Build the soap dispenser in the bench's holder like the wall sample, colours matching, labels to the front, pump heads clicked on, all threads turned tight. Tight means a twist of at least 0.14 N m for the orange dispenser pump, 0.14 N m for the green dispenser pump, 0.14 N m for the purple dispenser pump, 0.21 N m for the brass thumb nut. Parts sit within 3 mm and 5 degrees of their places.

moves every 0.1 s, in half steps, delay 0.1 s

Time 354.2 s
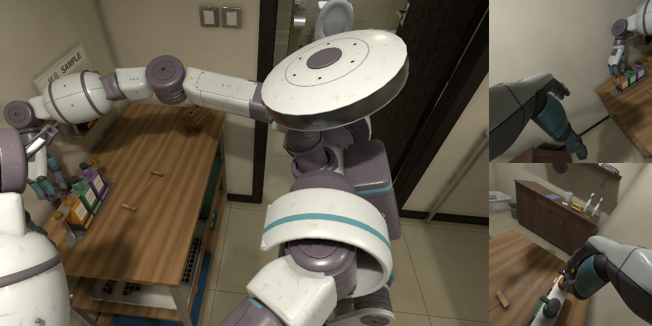C545 R351686407517599499503498400014t521539652i533576655m508572654e443616457 L398613320500600501598500480119t522514652i530370654m506370654e448637234

hold
hold
hold
R500506500500504500500
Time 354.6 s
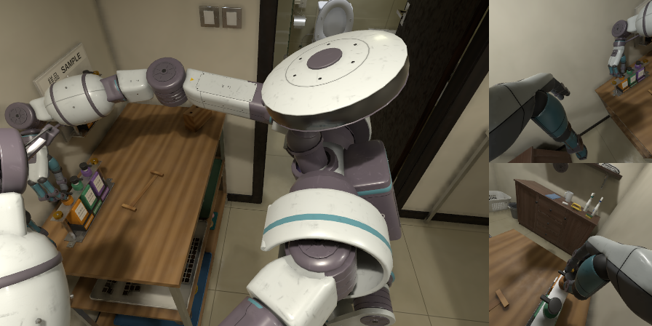C545 R351687407517599499503498400014t521539652i533576655m508572654e443618457 L398612319500600501598500480119t521514652i530370654m506370654e448637234

R500510500500506500500e502510513
R500514500e502518511
R500520500t502529489i497480492e502524507
R499522502e501520504
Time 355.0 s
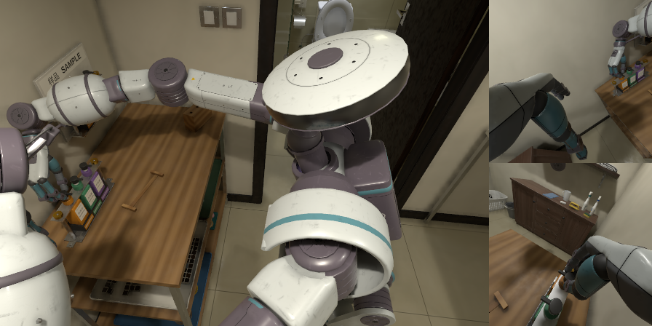C545 R351687407516599498501498400014t522539652i533576655m508572654e444619459 L399612320500600501598501480119t522514652i530370654m506370654e448637234

R499526502e499524504
R499530502t503529489i498484495m500487494
R499532502
hold
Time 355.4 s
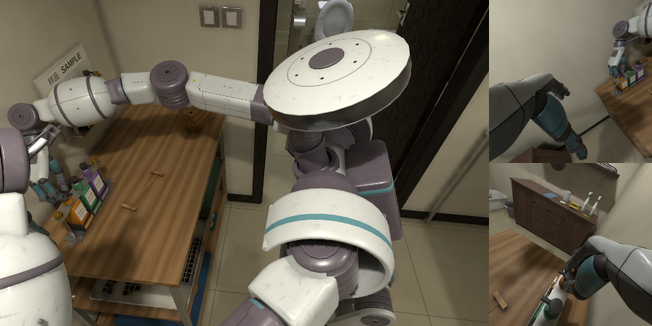C545 R352688407516599498500498400014t522539652i534576655m508572653e444622459 L399612319500600501598501480119t521514652i530370654m506370654e448637234

hold
hold
R499516502e502518507
R499502502e503518510
R497496501e502516507
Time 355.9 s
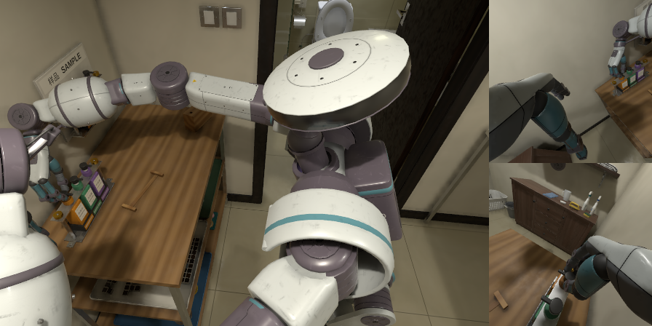C545 R352688407516599498501498400014t522540652i534576655m509572653e444622459 L399612319500600501598500480119t521514652i530370654m506370654e448637234

R500492500e501506504
R501492498
hold
hold
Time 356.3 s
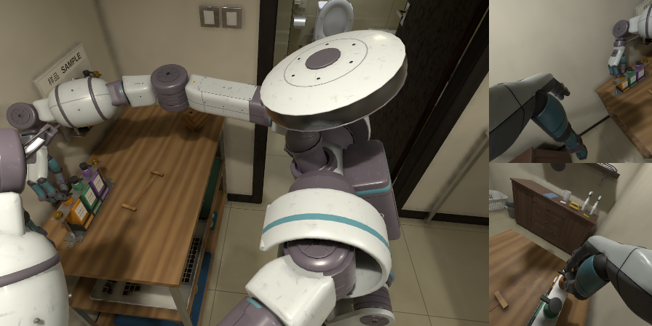C545 R351687407517599498501498400014t522540652i534576655m509572654e444625461 L398612320500600501598500480119t521514652i530370654m506370654e448637234

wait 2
R502496501t501515496i498491497m500493497
R502500501t499500500i500499500m500499500
Rt500499500i500501500m500501500
hold
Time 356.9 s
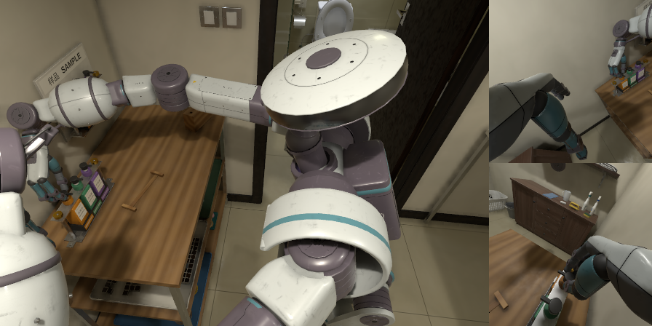C545 R351687407517599498501498400016t522538653i534577655m509572654e445625461 L398612320500600501598500480119t521514652i530370654m506370654e448637234

Rt500500499i500501500m500501500
Ri500501500m500501500
Rt500496500i499505500m500505500
R500496500t500492501i499509499m500513500
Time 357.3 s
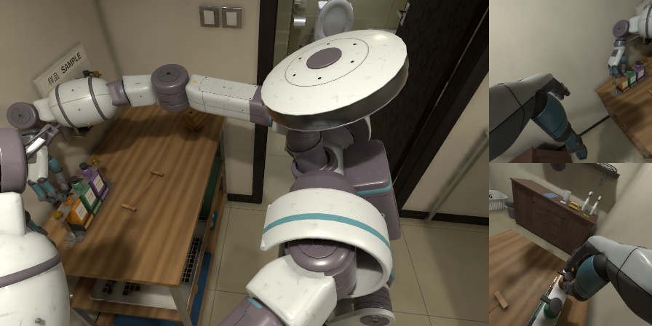C545 R351687407517599498500498400020t522537652i535579656m509574654e444625461 L398612320500600501598500480119t522514652i530370654m506370654e448637234

R500472500t500491501i499509499m500515500
R502444501499500502500t500495500i500505499m500509500
R509412510501500509500i500501500m500502500e514446537
R517396517502500513500e531432560
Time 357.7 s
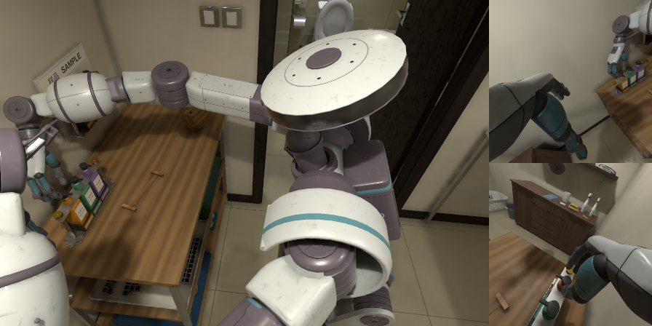C545 R351680407516599498501498400039t522529653i534588654m509588654e445622461 L398613320500600501598500480119t522514652i530370654m506370654e448637234

R523390525502500518500e542430573
R525404524501500520500e539438567
R520428522500500517500t500500501
R514460514500500511500
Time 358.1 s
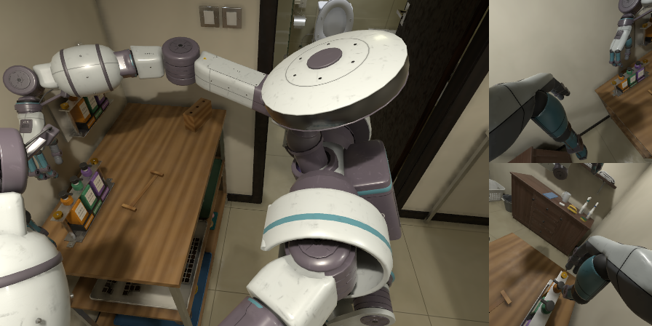C545 R355660412503600500501500400038t522529653i534588655m509587654e452609474 L398612320500600501598500480119t521514652i530370654m506370654e448637234

R506490506
R499496502
hold
hold
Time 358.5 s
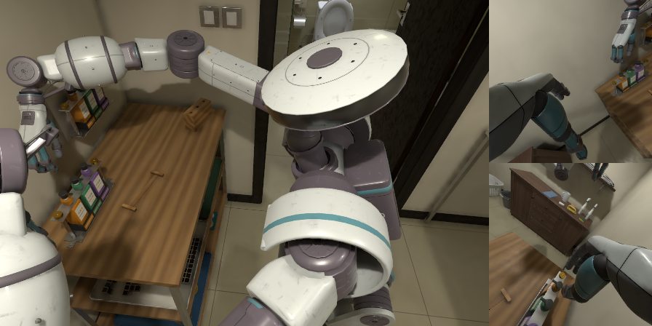C545 R356656413500600500501500400038t522529654i534588655m509587654e455605479 L398613319500600501598500480119t521514652i530370654m506370654e448637234

hold
R502500501
hold
hold
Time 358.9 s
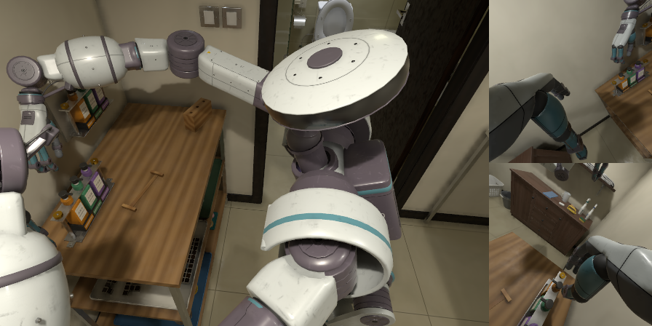C545 R357656413500600500501500400038t522529654i534588655m509587654e455606479 L398612320500600501598500480119t522514652i530370654m506370654e448637234

hold
R500500500499500502500
hold
hold
hold
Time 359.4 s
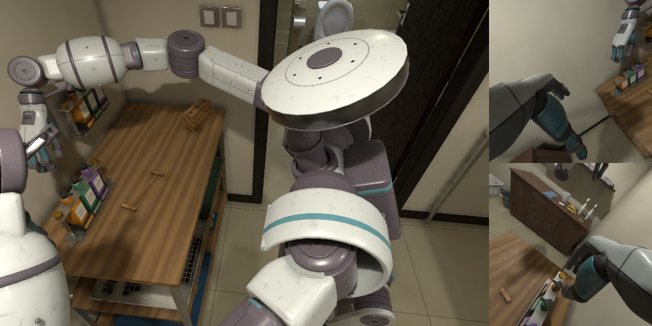C545 R357656413499600500501500400038t522529654i534588655m509587654e455606480 L398612320500600501598500480119t521514652i530370654m506370654e448637234

hold
hold
hold
hold
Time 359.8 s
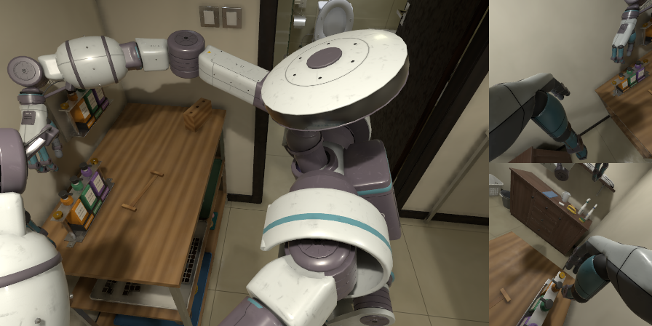C545 R357656413499600500501500400038t522529654i534588655m509587654e455606480 L398613320500600501598500480119t521514652i530370654m506370654e448637234

done
